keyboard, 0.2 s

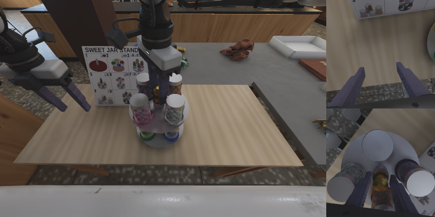R -15 268 258, -1 100 0, -51 -1 86, 44. L -315 306 238, 0 100 0, 100 0 0, 76. Base. Head 0 53. Camera 495, 0 80 60, 100 0 0

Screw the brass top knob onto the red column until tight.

R> q26
